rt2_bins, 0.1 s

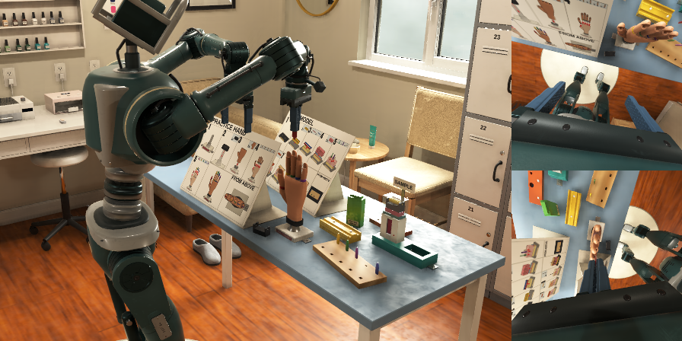R 494 -8 350, -1 0 -100, -81 -58 1, 2. L 336 65 356, 0 0 -100, 21 -98 0, 110. Base. Camera -262 -1443 806, 38 86 -35, 92 -40 1

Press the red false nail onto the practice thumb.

0 124 142 125 128 127 105 255 128 128 128 128 128 128 1 128 128 128
